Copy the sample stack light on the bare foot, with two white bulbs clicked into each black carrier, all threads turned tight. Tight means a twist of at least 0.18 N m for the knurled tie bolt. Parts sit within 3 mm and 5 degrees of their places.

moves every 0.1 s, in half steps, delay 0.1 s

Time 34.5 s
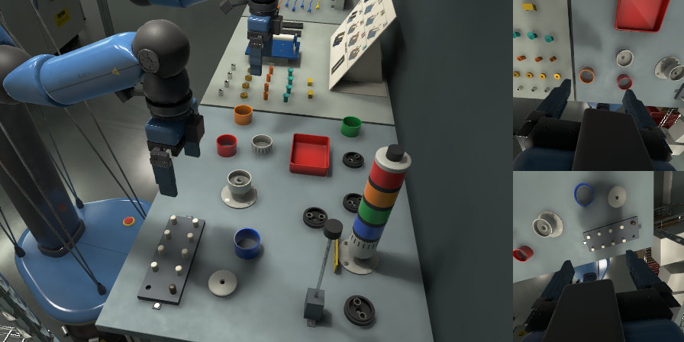C544 R469620371500600500474500403094e397586393 L506620472500600500474500403094e432581495

hold
R496494501499500496500
R489486504497500490500
R479480506495500483500
R473476508495500476500 L498498501
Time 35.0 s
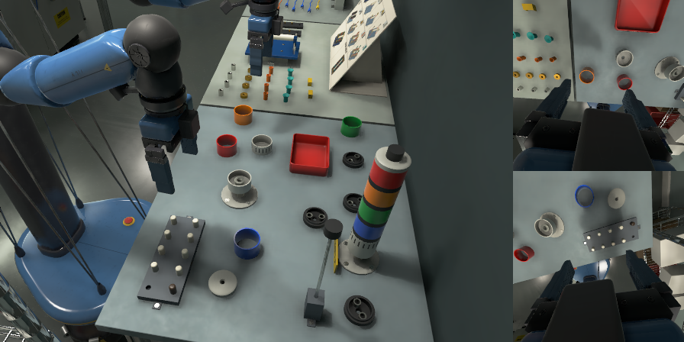C544 R468618371505600498474500403094e394587394 L506620472500600500474500403094e432581495

R471486507495500476500
R475506506493500477500
R485520505494500481500
R494522502495500485500
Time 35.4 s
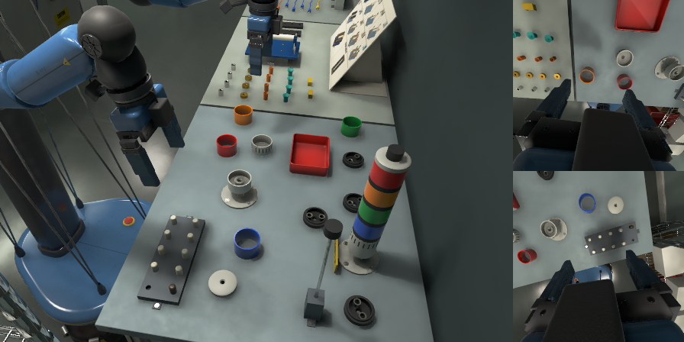C544 R462617373523597494474500403094e381593398 L506620472500600500474500403094e432581495

R500516500497500490500
hold
hold
hold
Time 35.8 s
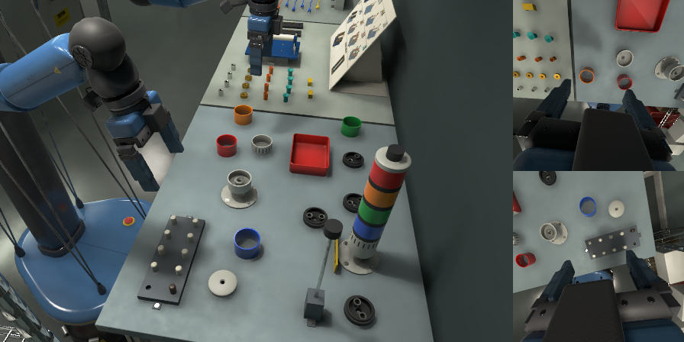C544 R462620373529596492474500403094e375595400 L506620472500600500474500403094e432581495

hold
B501498501
B505493503
R499500498 B511485506
B516478509
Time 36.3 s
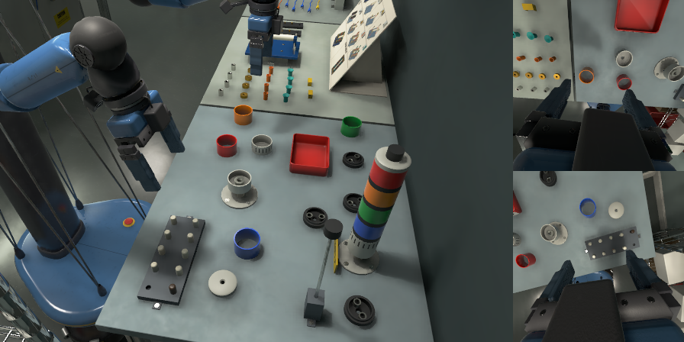C544 R463619372529595492475499403094e376595399 L506620471500600500475500403094e432581494

B521472512
B525467515
B528463517
B530460518
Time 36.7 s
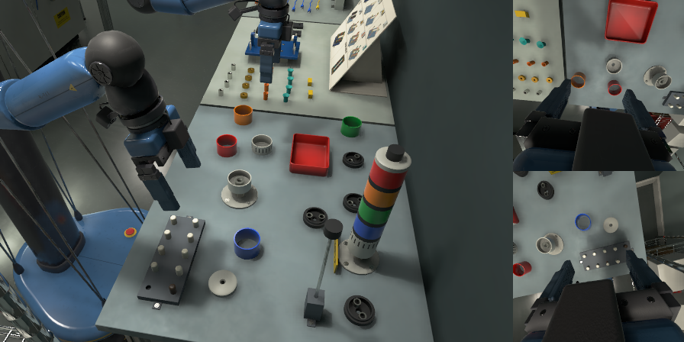C544 R473620360529596493479500402094e384595386 L512620462500600500479500402094e436581483

B532457518
B532457519
B532458519
B531459518
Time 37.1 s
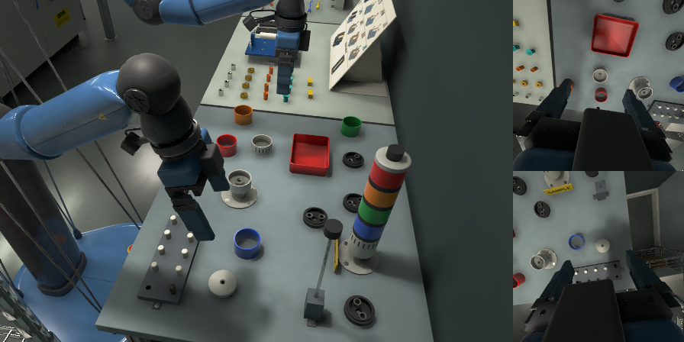C544 R488620346529596495484500401094e397595367 L521620450500600500484500401094e444581467

B529461517
B525465515
B522470513
B518476511
